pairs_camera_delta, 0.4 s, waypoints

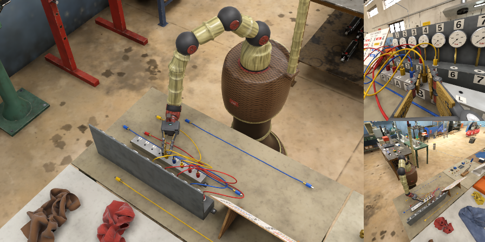R -75 154 2140, -12 81 -58, -99 -5 13, 17. Base. Camera 1792, -6 -65 -76

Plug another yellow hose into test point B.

position x=+0 y=+0 z=-1 rotation rx=+1.5 ry=+0.6 rz=-0.6 grip=-17 | base forward=+0 left=+0 turn_left=+0.0
